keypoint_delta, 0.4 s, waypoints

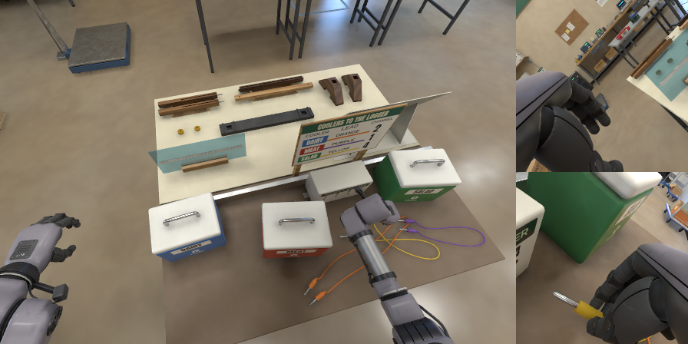R 424 820 291, -2 100 6, 97 0 25, 7, tips 15 35 125, 21 58 126, 5 56 125, -12 43 56, -28 40 51. L -466 584 150, -18 92 34, 7 36 -93, 40, tips 15 -19 124, 23 -75 126, 5 -74 125, -13 -75 122, -34 -75 110. Base. Head -15 60. Camera 1659, 0 87 50, 100 0 0

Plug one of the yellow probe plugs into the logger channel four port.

R501504504507500503494500497t502517494i499490497m500493497r500499500l500500500 L500500500500502495500499503t500500500i500501500m500500500r500500500l500500500 B500500500
